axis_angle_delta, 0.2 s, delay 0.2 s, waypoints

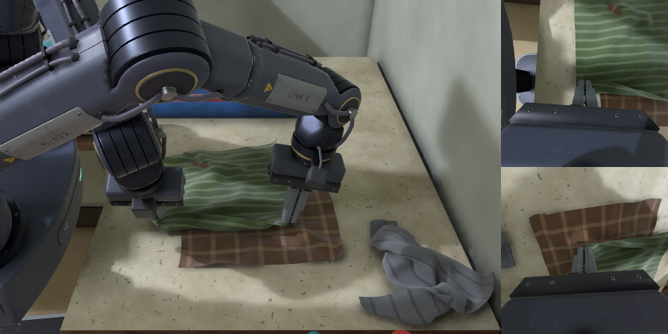R 539 -74 42, -20 2 -98, -98 8 20, 2. L 317 -41 42, 6 45 -89, 99 -12 0, 2. Base. Camera 398 -712 611, 9 80 -59, 99 -11 0

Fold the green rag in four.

right position: 0.0 0.0 0.1; rotation: -0.04 0.03 1.00 0.9; gripper: 0.3
left position: -0.4 -2.1 -1.1; rotation: 0.96 -0.19 0.19 6.9; gripper: 0.3
base: 0.0 0.0 0.0
